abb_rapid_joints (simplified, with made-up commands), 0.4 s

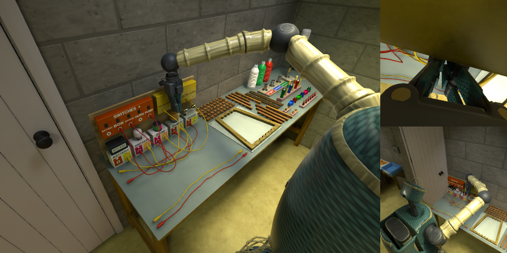R joints 110 17 64 80 -62 -80 49, 812 20 214, -11 -2 -99, 10 -99 1, 6. Torso joints 621. Camera 99 458 762, 63 -46 -63, -59 -81 1
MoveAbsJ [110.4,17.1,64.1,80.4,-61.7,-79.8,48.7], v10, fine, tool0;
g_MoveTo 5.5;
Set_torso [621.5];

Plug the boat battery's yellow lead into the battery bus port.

MoveAbsJ [111.2,17.7,63.8,82.3,-62.6,-78.0,49.7], v20, fine, tool0;
g_MoveTo 0.0;
